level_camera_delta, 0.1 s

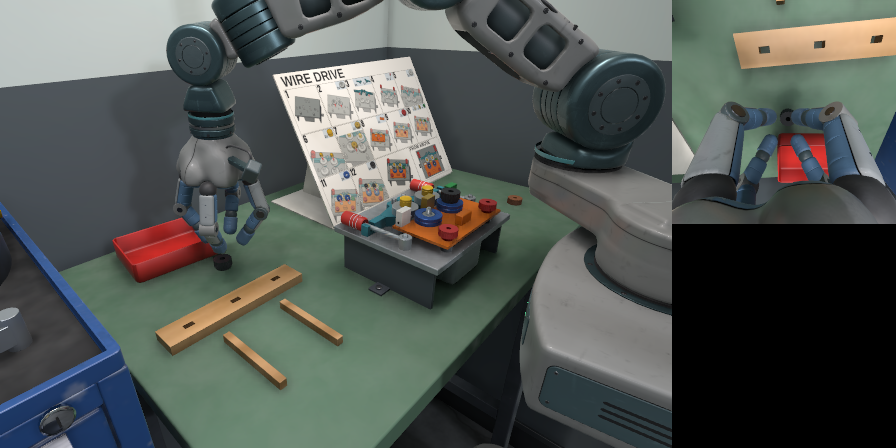R -177 303 567, -5 100 4, -100 -5 6, 35, tips 0 -27 158, 27 0 157, 0 27 158, -27 0 157. Base. Camera 364, -1 45 89, 100 1 0

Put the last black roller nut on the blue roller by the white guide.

R492504500501492500499t500500500i500500500m500500500r499500500 B500500500
